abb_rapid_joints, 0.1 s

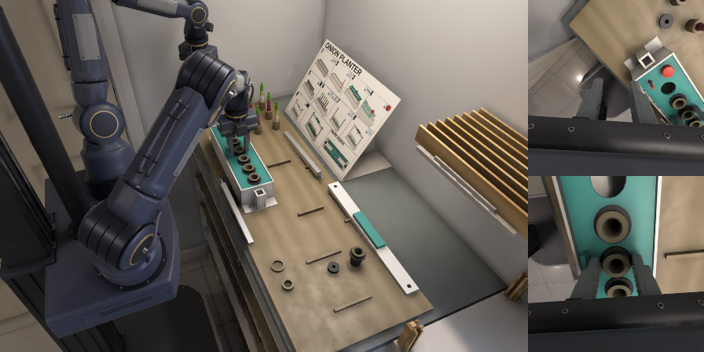R joints -38 59 10 79 -27 60 -28, 423 140 94, 0 -1 -100, 100 -1 0, 38. L joints 15 7 0 104 -21 66 37, 382 362 213, -1 0 -100, 69 -72 0, 32. Torso joints 583. Base. Camera 144 -745 854, 28 67 -69, 93 -38 0
T_ROB_R: MoveAbsJ [-37.5,59.4,10.0,79.0,-27.5,60.1,-27.8], vmax, fine, tool0;
T_ROB_R: g_MoveTo 38.4;
T_ROB_L: MoveAbsJ [14.7,6.7,-0.5,103.6,-21.3,66.1,36.9], vmax, fine, tool0;
T_ROB_L: g_MoveTo 31.5;
Set_torso [582.6];
Set_base [0.0,0.0,0.0];

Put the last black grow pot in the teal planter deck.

T_ROB_R: MoveAbsJ [-37.6,57.5,10.5,78.4,-26.9,62.4,-28.4], vmax, fine, tool0;
T_ROB_L: MoveAbsJ [14.7,4.2,-0.5,104.9,-21.1,67.2,36.3], vmax, fine, tool0;
Set_base [0.2,0.2,0.0];
